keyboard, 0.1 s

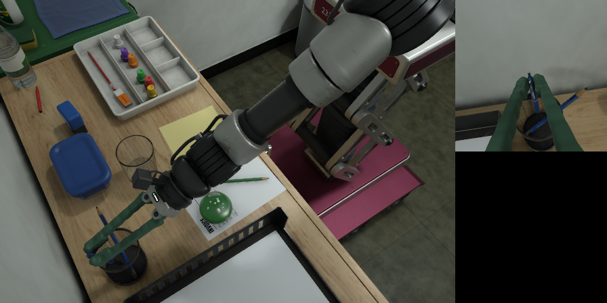R -221 666 230, -78 43 -46, -53 -6 85, 8. Camera 799, 0 84 55, 100 0 0

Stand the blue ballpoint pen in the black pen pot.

> d1 f1 s1 x8
